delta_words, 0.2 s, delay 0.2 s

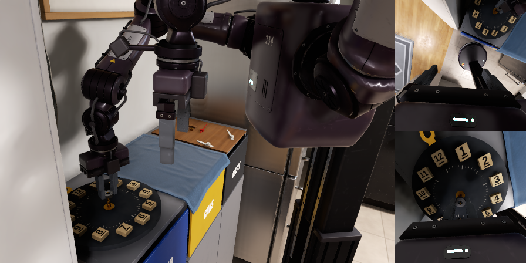R -211 468 645, 0 100 0, 73 0 69, 23. L -25 211 445, 0 100 0, 15 0 99, 110. Base. Camera 553, 2 40 91, 100 -5 0

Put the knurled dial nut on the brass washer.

R down 23 tipaway 0 close 9 L right 0 tipaway 0 B500500500
